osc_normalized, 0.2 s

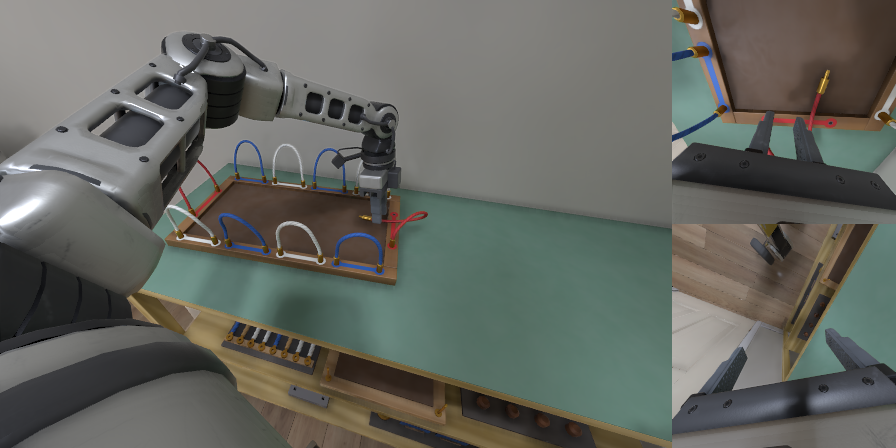R 300 -291 1054, 0 0 -100, 57 83 0, 110. L 540 232 927, -2 -16 -99, 98 18 -5, 29. Base. Head 35 41. Camera 108 49 1298, 61 44 -66, 58 -81 0

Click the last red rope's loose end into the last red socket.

[0.000, 0.000, 0.000, 0.000, 0.000, 0.000, -1.00, 0.032, 0.001, 0.007, 0.220, 0.040, 0.027, 0.48, 0.000, 0.000, 0.000, 0.000, 0.000]
